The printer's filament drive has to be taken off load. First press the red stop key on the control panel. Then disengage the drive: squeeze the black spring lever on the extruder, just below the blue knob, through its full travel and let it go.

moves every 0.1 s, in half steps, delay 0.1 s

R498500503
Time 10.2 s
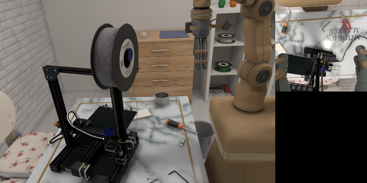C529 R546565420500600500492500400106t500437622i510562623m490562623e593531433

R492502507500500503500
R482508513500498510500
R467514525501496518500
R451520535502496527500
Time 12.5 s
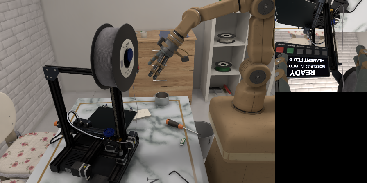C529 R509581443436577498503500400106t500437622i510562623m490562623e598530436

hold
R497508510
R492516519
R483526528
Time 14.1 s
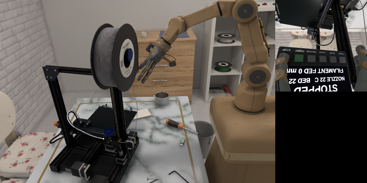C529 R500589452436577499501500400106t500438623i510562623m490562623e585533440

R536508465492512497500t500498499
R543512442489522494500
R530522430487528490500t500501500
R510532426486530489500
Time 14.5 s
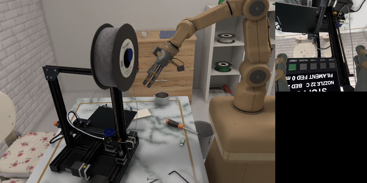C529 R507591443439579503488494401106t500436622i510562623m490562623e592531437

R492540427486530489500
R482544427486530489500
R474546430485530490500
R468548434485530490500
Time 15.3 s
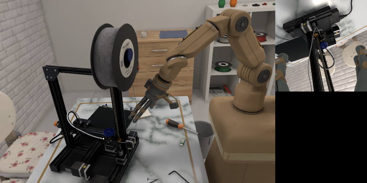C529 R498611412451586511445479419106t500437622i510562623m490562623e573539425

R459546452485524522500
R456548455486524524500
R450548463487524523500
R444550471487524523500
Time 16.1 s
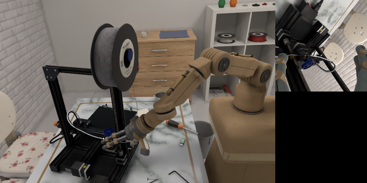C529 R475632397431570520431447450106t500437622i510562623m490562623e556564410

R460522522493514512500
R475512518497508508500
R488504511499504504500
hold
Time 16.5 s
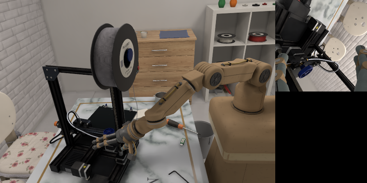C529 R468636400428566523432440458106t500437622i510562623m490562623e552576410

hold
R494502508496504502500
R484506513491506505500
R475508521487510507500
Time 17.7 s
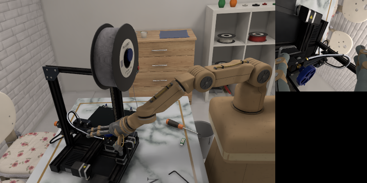C529 R460638413426563523433428479106t500439623i510562623m490562623e548581416

R510500526t500496499
R507500523t500494498
hold
R504500521t500492496
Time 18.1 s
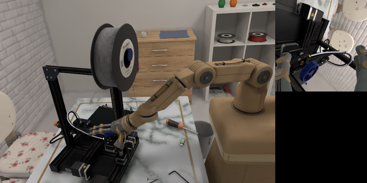C529 R461638415426563523433428482106t500441624i510562623m490562623e548577418

Rt500491496
Rt500490495
Rt500489495
Rt500488495
R503502512t500487494
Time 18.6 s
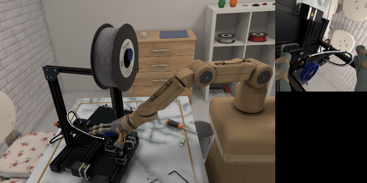C529 R461638415426563523433427483106t500441624i510562623m490562623e548577418

R501502506t500487494
R499500492t500487493
R500500474t500487493
R514494457t500487493
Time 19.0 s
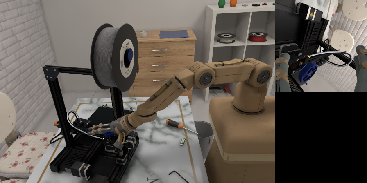C529 R460638413426563523433428482106t500438623i510562623m490562623e548581416

R532488447
R546482442t500500501
R557480448t500507504
R563478456t500509505
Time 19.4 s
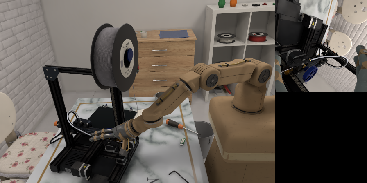C529 R466636403426563524433428479106t500427617i510562623m490562623e551577411

R563478463
R549482477
R530490491t500502501
R512496497
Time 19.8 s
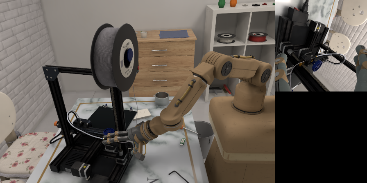C529 R479631395425562523433428479106t500436622i510562623m490562623e558565406

hold
R500500503
hold
hold
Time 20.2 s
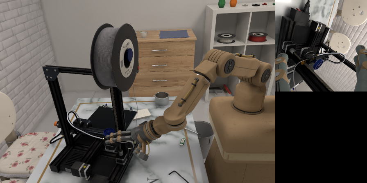C529 R480631394426563524433429479106t500436622i510562623m490562623e558564406

hold
hold
hold
hold
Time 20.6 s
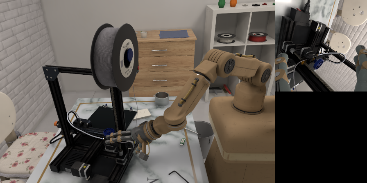C529 R480631394426563524433429479106t500436622i510562623m490562623e558564406

hold
hold
hold
hold
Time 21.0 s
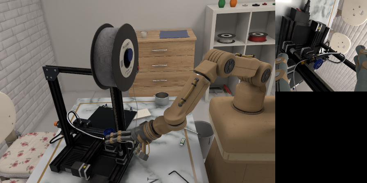C529 R480631394426563524433429479106t500436622i510562623m490562623e558564406

done
